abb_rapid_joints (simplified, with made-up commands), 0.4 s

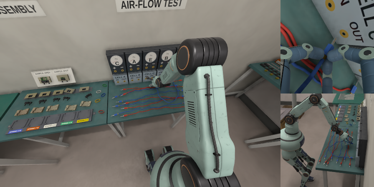R joints 4 37 109 -9 -19 66, 615 -33 49, 69 0 -73, 36 -87 35, 8, tips 0 -14 133, 8 4 130, -10 6 133. Torso joints 254. Base. Head -10 54. Camera 46 197 693, 58 -10 -81, -17 -98 0
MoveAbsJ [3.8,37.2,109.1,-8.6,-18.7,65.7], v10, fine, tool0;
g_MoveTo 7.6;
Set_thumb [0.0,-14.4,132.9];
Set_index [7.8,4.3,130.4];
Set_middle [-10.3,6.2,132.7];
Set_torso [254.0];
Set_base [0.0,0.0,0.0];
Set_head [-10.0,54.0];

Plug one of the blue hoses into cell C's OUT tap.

MoveAbsJ [3.8,37.3,109.0,-8.8,-18.5,65.9], v10, fine, tool0;
g_MoveTo 0.0;
Set_thumb [0.0,-9.3,129.7];
Set_index [3.2,1.5,128.1];
Set_middle [-3.4,2.0,127.6];
Set_head [-10.1,53.9];
